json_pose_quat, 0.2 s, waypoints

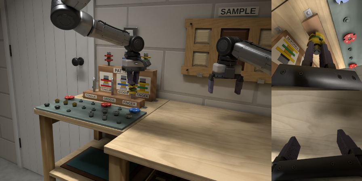R 251 -99 129, 0 0 -100, 0 -100 0, 94. L 388 279 121, 0 0 -100, -51 86 0, 18. Base. Camera -631 189 325, 97 7 -24, 8 -100 3
{"right": {"position": [0.251, -0.099, 0.129], "rotation": [0.000, 1.000, 0.000, 0.000], "gripper": 0.094}, "left": {"position": [0.388, 0.279, 0.121], "rotation": [0.000, -0.266, 0.964, 0.001], "gripper": 0.018}, "base": [0.000, 0.000, 0.000]}

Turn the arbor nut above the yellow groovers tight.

{"right": {"position": [0.250, -0.099, 0.129]}, "left": {"position": [0.388, 0.280, 0.121], "rotation": [0.000, -0.249, 0.968, 0.001], "gripper": 0.033}}
